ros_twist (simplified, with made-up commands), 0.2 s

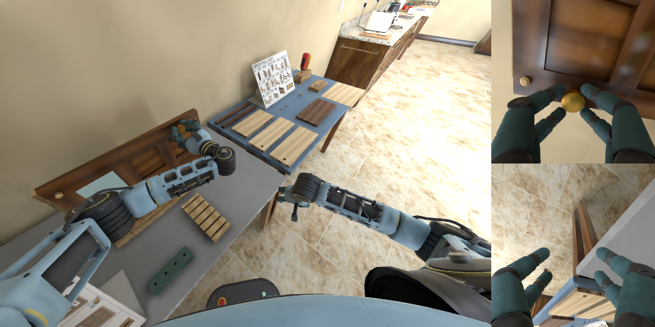R 413 -247 857, 32 -13 -94, 39 92 1, 59, tips 19 -38 131, 19 38 131, -19 38 131, -19 -38 131. L 623 138 1091, 77 63 0, -62 76 -20, 19, tips 18 17 131, 19 -18 131, -19 -18 131, -19 18 131. Base. Camera 130 -13 1461, 63 -10 -77, -16 -99 0

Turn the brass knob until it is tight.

right_twist: {linear: {x: 0.000, y: 0.000, z: 0.000}, angular: {x: 0.00, y: 0.00, z: 0.00}}
right_gripper: {position: 0.059}
right_thumb: {thumb_x: 0.000, thumb_y: 0.000, thumb_z: 0.000}
right_index: {index_x: 0.000, index_y: 0.000, index_z: 0.000}
right_middle: {middle_x: 0.000, middle_y: 0.000, middle_z: 0.000}
right_ring: {ring_x: 0.000, ring_y: 0.000, ring_z: 0.000}
left_twist: {linear: {x: 0.004, y: 0.001, z: 0.003}, angular: {x: -1.56, y: -1.22, z: 0.01}}
left_gripper: {position: 0.019}
left_thumb: {thumb_x: 0.000, thumb_y: 0.000, thumb_z: 0.000}
left_index: {index_x: 0.000, index_y: 0.000, index_z: 0.000}
left_middle: {middle_x: 0.000, middle_y: 0.000, middle_z: 0.000}
left_ring: {ring_x: 0.000, ring_y: 0.000, ring_z: 0.000}
cmd_vel: {linear: {x: 0.000, y: 0.000}, angular: {z: 0.00}}
